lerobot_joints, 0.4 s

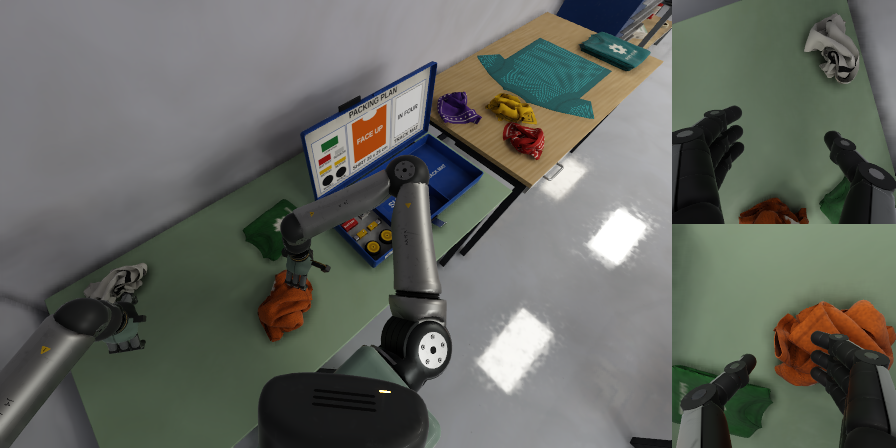R joints 120 42 -127 122 -65 10 46, 449 -221 115, -1 0 -100, -49 87 0, 61, tips 0 -41 145, 23 38 147, 0 38 147, -23 38 147. L joints 124 38 -117 109 -73 2 -53, 591 227 227, 35 8 -93, 81 -52 25, 92, tips 0 55 145, 23 -54 147, 0 -54 147, -23 -54 147. Torso joints 703. Base. Camera 107 -30 1053, 38 -36 -85, -66 -75 3
{"right_j1.pos": 119.5, "right_j2.pos": 41.9, "right_j3.pos": -127.0, "right_j4.pos": 122.0, "right_j5.pos": -65.3, "right_j6.pos": 10.2, "right_j7.pos": 45.9, "right_grip.pos": 49, "right_thumb_x.pos": 0.0, "right_thumb_y.pos": -40.9, "right_thumb_z.pos": 145.4, "right_index_x.pos": 23.0, "right_index_y.pos": 37.9, "right_index_z.pos": 146.9, "right_middle_x.pos": 0.0, "right_middle_y.pos": 38.1, "right_middle_z.pos": 146.9, "right_ring_x.pos": -23.0, "right_ring_y.pos": 37.9, "right_ring_z.pos": 146.8, "left_j1.pos": 123.5, "left_j2.pos": 38.3, "left_j3.pos": -117.4, "left_j4.pos": 108.8, "left_j5.pos": -73.1, "left_j6.pos": 1.8, "left_j7.pos": -53.2, "left_grip.pos": 73, "left_thumb_x.pos": 0.0, "left_thumb_y.pos": 55.5, "left_thumb_z.pos": 145.3, "left_index_x.pos": 23.0, "left_index_y.pos": -54.1, "left_index_z.pos": 146.8, "left_middle_x.pos": 0.0, "left_middle_y.pos": -54.1, "left_middle_z.pos": 146.6, "left_ring_x.pos": -23.0, "left_ring_y.pos": -54.0, "left_ring_z.pos": 146.9, "t1.pos": 703.2, "forward.pos": 0.0, "left.pos": 0.0, "turn_left.pos": 0.0}

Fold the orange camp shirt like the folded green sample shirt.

{"right_j1.pos": 117.2, "right_j2.pos": 41.5, "right_j3.pos": -124.5, "right_j4.pos": 122.3, "right_j5.pos": -66.6, "right_j6.pos": 9.1, "right_j7.pos": 32.0, "right_grip.pos": 38, "right_thumb_x.pos": 0.0, "right_thumb_y.pos": -32.3, "right_thumb_z.pos": 144.5, "right_index_x.pos": 23.0, "right_index_y.pos": 31.5, "right_index_z.pos": 146.9, "right_middle_x.pos": 0.0, "right_middle_y.pos": 32.0, "right_middle_z.pos": 146.9, "right_ring_x.pos": -23.0, "right_ring_y.pos": 31.6, "right_ring_z.pos": 146.8, "left_j1.pos": 123.6, "left_j2.pos": 38.3, "left_j3.pos": -117.4, "left_j4.pos": 108.8, "left_j5.pos": -73.1, "left_j6.pos": 1.9, "left_j7.pos": -53.2, "left_grip.pos": 73, "left_thumb_x.pos": 0.0, "left_thumb_y.pos": 55.8, "left_thumb_z.pos": 145.2, "left_index_x.pos": 23.0, "left_index_y.pos": -54.4, "left_index_z.pos": 146.8, "left_middle_x.pos": 0.0, "left_middle_y.pos": -54.4, "left_middle_z.pos": 146.5, "left_ring_x.pos": -23.0, "left_ring_y.pos": -54.3, "left_ring_z.pos": 146.9, "t1.pos": 702.4, "forward.pos": 0.1, "left.pos": 0.1, "turn_left.pos": 0.0}
